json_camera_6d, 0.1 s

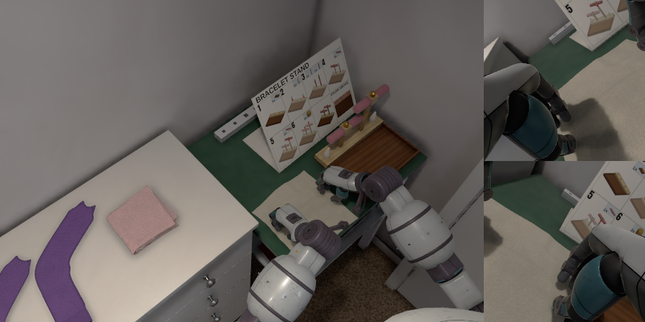R 289 108 1522, -7 48 87, -68 -66 31, 21, tips 21 37 153, 30 79 154, 6 79 154. L 140 218 1450, -7 48 87, 57 74 -36, 21, tips 22 -38 153, 30 -79 154, 6 -79 154. Base. Camera 1364, 0 -55 -83
{"right": {"position": [0.289, 0.108, 1.522], "rotation": [-0.727, 0.577, -0.371, -0.683, -0.660, 0.312], "gripper": 0.021, "thumb": [0.021, 0.037, 0.153], "index": [0.030, 0.079, 0.154], "middle": [0.006, 0.079, 0.154]}, "left": {"position": [0.140, 0.218, 1.450], "rotation": [0.817, -0.475, 0.329, 0.573, 0.738, -0.358], "gripper": 0.021, "thumb": [0.022, -0.038, 0.153], "index": [0.030, -0.079, 0.154], "middle": [0.006, -0.079, 0.154]}, "base": [0.000, 0.000, 0.000]}

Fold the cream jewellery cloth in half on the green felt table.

{"right": {"position": [0.287, 0.108, 1.530], "rotation": [-0.733, 0.572, -0.367, -0.679, -0.648, 0.346], "gripper": 0.017, "thumb": [0.021, 0.038, 0.153], "index": [0.030, 0.078, 0.154], "middle": [0.006, 0.079, 0.155]}, "left": {"position": [0.136, 0.218, 1.458], "rotation": [0.817, -0.477, 0.324, 0.575, 0.721, -0.387], "gripper": 0.014, "thumb": [0.022, -0.044, 0.151], "index": [0.030, -0.075, 0.153], "middle": [0.006, -0.076, 0.153]}, "base": [0.000, 0.000, 0.000]}
